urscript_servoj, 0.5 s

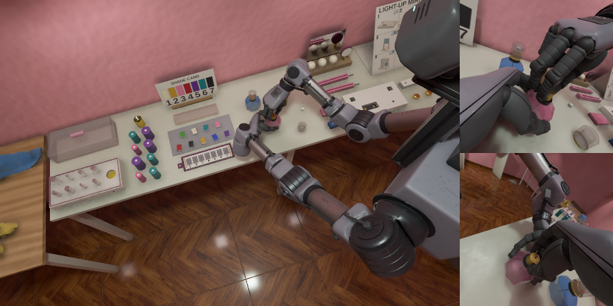R joints 32 -6 78 37 -97 -69, 569 -100 85, 2 10 -99, 17 98 10, 26, tips 14 27 124, 22 68 125, 5 67 125, -11 40 62, -27 38 57. L joints 40 -13 37 61 -64 -21, 570 -100 37, -41 -78 -47, -89 46 0, 61, tips 15 -8 124, 24 -84 126, 5 -84 125, -12 -43 55, -28 -40 51. Torso joints 443. Base. Camera 164 462 1148, 36 -26 -90, -72 -69 -9
servoj([0.5529, -0.1040, 1.3659, 0.6424, -1.6948, -1.1984]) # right
rq_move(187) # right
set_thumb([0.014, 0.027, 0.124]) # right
set_index([0.022, 0.068, 0.125]) # right
set_middle([0.005, 0.067, 0.125]) # right
set_ring([-0.011, 0.040, 0.062]) # right
set_little([-0.027, 0.038, 0.057]) # right
servoj([0.6962, -0.2288, 0.6476, 1.0610, -1.1097, -0.3579]) # left
rq_move(92) # left
set_thumb([0.015, -0.008, 0.124]) # left
set_index([0.024, -0.084, 0.126]) # left
set_middle([0.005, -0.084, 0.125]) # left
set_ring([-0.012, -0.043, 0.055]) # left
set_little([-0.028, -0.040, 0.051]) # left
set_torso([0.443])
set_base([0.000, 0.000, 0.0000])

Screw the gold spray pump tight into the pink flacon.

servoj([0.7481, -0.0966, 1.0344, 0.7022, -1.8742, -1.5898]) # right
rq_move(243) # right
set_thumb([0.016, 0.042, 0.121]) # right
set_index([0.022, 0.060, 0.124]) # right
set_middle([0.005, 0.060, 0.123]) # right
set_ring([-0.011, 0.040, 0.064]) # right
servoj([0.6908, -0.2297, 0.6566, 1.0565, -1.1127, -0.3518]) # left
rq_move(133) # left
set_thumb([0.017, -0.030, 0.122]) # left
set_index([0.025, -0.076, 0.126]) # left
set_middle([0.003, -0.073, 0.123]) # left
